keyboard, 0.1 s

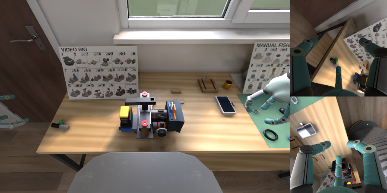R 396 377 260, 0 100 0, -76 0 -65, 49, tips 0 -32 146, 28 17 147, -28 16 147. L -572 482 331, 20 60 77, 5 -80 60, 115, tips 0 66 147, 57 -33 147, -57 -33 147. Base. Head -1 49. Camera 629, 0 75 66, 100 0 0

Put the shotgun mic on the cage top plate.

L> d8 f3 s1 i1
